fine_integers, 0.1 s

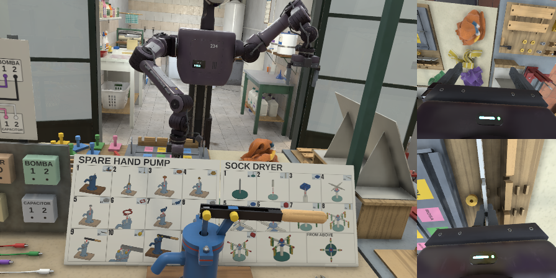R 550 -123 48, 0 -1 -100, 100 1 0, 6. L 400 409 421, 0 0 -100, 0 100 0, 110. Base. Camera 1864 -144 664, -94 10 -34, 8 99 8
55030,-12346,4840,22129,22287,-106,569,40043,40925,42085,2,-31396,37,11000,0,0,0

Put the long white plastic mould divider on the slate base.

55049,-12338,5510,22121,22287,-88,0,40075,40941,42068,5,-31405,21,11000,-1,6,2
